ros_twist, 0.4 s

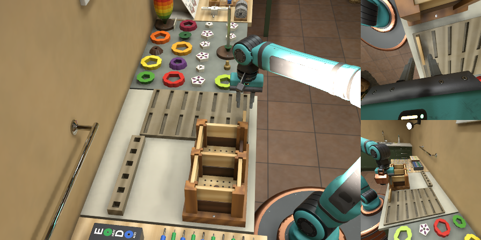R 230 -323 950, 1 1 -100, 91 -41 1, 34. Camera 723 760 1928, -17 -73 -66, -96 27 -5

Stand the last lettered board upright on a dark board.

twist: {linear: {x: -0.030, y: -0.065, z: -0.131}, angular: {x: 0.00, y: 0.01, z: 0.00}}
gripper: {position: 0.034}
